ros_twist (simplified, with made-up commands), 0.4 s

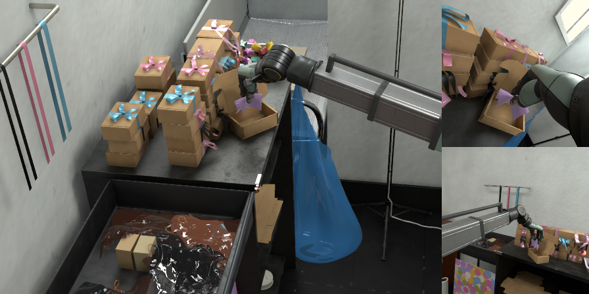R 394 -719 111, -1 -22 -98, -7 -97 22, 0, tips 13 41 125, 21 51 126, 4 51 126, -12 47 122. Camera 1302 782 1183, -39 -72 -57, -85 52 -8

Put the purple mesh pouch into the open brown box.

twist: {linear: {x: -0.022, y: -0.013, z: -0.001}, angular: {x: -0.02, y: 0.00, z: 0.09}}
gripper: {position: 0.000}
thumb: {thumb_x: 0.000, thumb_y: 0.000, thumb_z: 0.000}
index: {index_x: 0.000, index_y: 0.000, index_z: 0.000}
middle: {middle_x: 0.000, middle_y: 0.000, middle_z: 0.000}
ring: {ring_x: 0.000, ring_y: 0.000, ring_z: 0.000}
